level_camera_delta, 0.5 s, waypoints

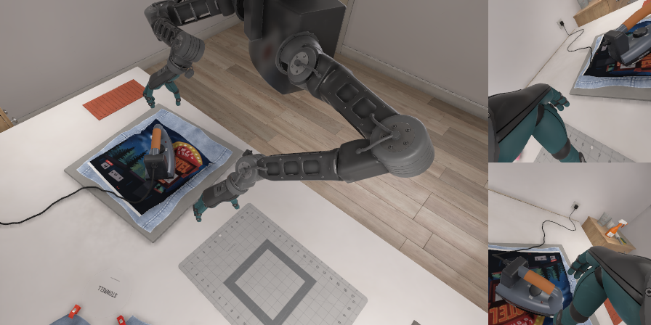R -265 714 853, -1 100 1, -100 -1 -10, 70, tips 15 4 125, 21 89 125, 4 89 125, -12 90 122. L -75 843 514, 1 100 0, 99 -1 16, 96, tips 15 11 123, 22 -104 124, 4 -105 125, -12 -106 122. Base. Camera 986, 1 77 64, 100 -1 0

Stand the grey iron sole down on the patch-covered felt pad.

R507489508500500499499t500501500i500500501m500500501r500500500 L500499500500500500499t500500500i499499500m500501500r500500500 B500500500
